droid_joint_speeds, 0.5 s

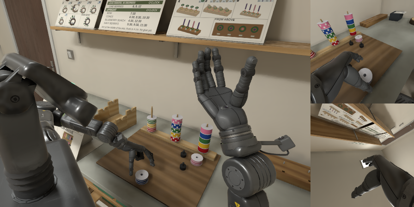R joints 53 14 -12 125 -95 21 -14, 366 -95 620, -7 7 99, 33 94 -5, 96, tips 15 -12 123, 21 106 124, 4 106 125, -13 107 122, -28 104 102. L joints 24 84 -40 137 54 -40 68, 355 220 78, -2 -47 -88, -100 4 0, 92, tips 15 7 124, 24 -100 126, 6 -100 125, -10 -41 66, -22 -39 60. Torso joints 303. Base. Camera 39 -307 692, 53 73 -43, 82 -58 2

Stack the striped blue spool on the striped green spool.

[0.00, 0.00, 0.00, 0.00, 0.00, 0.00, 0.00, 0.00, 0.000, 0.000, 0.000, 0.000, 0.000, 0.000, 0.000, 0.000, 0.000, 0.000, 0.000, 0.000, 0.000, 0.000, 0.000, -0.14, -0.10, -0.08, -0.10, -0.25, 0.10, 0.04, 0.33, 0.000, -0.031, -0.001, 0.000, 0.028, -0.002, 0.000, 0.036, -0.001, 0.000, 0.000, 0.000, 0.000, 0.000, 0.000, 0.000, 0.000, 0.000, 0.000]
